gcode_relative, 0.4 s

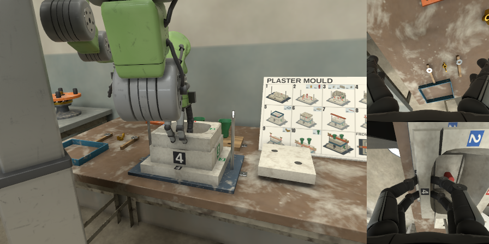R 259 -23 130, 1 -6 -100, 85 53 -2, 17, tips 19 -22 145, 18 11 144, -18 10 146, -18 -23 146. L 313 516 166, 0 0 -100, 18 -98 0, 126, tips 18 98 129, 18 -99 131, -18 -98 132, -18 98 131. Base. Camera -123 -538 371, 58 76 -29, 79 -61 -4

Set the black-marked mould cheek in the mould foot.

T1 G91 G1 X0.0 Y0.4 Z0.0 A0.0 B0.0 C0.0 S21.7
T1 M100 (thumb) 0.0 -21.5 7.4
T1 M100 (index) 0.0 27.5 13.6
T1 M100 (middle) 0.0 29.4 14.6
T1 M100 (ring) 0.0 -30.6 12.5
T2 G91 G1 X-0.2 Y0.2 Z0.0
